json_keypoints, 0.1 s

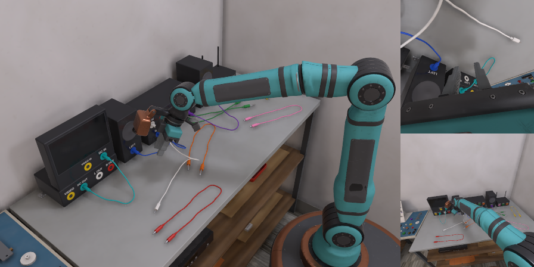R 680 283 126, 30 34 -89, -79 61 -4, 30. Camera -19 1035 955, 45 -66 -60, -83 -56 -2
{"arm": {"points": [643.1, 242.3, 232.3, 699.2, 268.2, 126.6, 660.0, 298.4, 124.7]}}

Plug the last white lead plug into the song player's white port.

{"arm": {"points": [643.7, 253.3, 218.3, 680.0, 308.5, 115.1, 632.9, 323.3, 118.3]}}
